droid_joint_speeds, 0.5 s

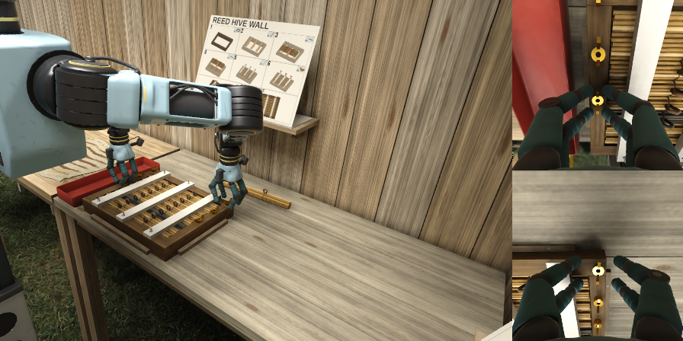R joints 82 31 -114 79 -92 61 -41, 510 -174 64, 0 0 -100, 1 -100 0, 43, tips 19 -30 131, 19 29 131, -19 29 131, -19 -29 131. L joints 71 50 -106 114 -115 68 -19, 375 177 65, 0 0 -100, 2 -100 0, 12, tips 19 14 131, 19 -14 131, -19 -14 131, -19 14 131. Torso joints 813. Base. Camera -219 -768 633, 74 50 -44, 59 -81 7

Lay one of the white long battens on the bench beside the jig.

[0.13, -0.07, 0.04, 0.27, -0.03, 0.13, 0.32, 0.61, 0.000, 0.000, 0.000, 0.000, 0.000, 0.000, 0.000, 0.000, 0.000, 0.000, 0.000, 0.000, 0.19, 0.25, 0.05, 0.27, 0.15, 0.14, 0.25, 0.89, 0.000, 0.000, 0.000, 0.000, 0.000, 0.000, 0.000, 0.000, 0.000, 0.000, 0.000, 0.000, 0.001, 0.000, 0.000, 0.000]
